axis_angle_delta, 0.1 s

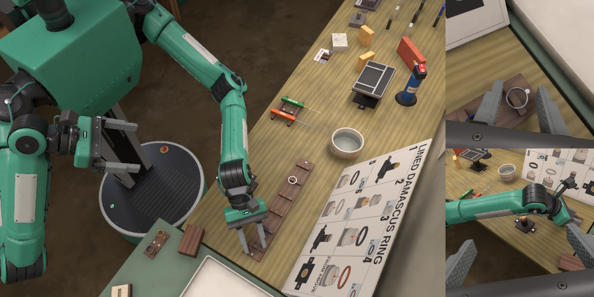R 462 -166 333, 58 62 -52, 74 -68 1, 110. L 762 -127 34, 57 -45 -69, -63 -78 0, 40. Camera 938 -356 939, -40 40 -82, 81 58 -11

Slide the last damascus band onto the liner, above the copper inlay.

right position: 0.0 0.0 0.0; rotation: -0.69 -0.72 0.12 0.1
left position: 0.0 0.1 -0.3
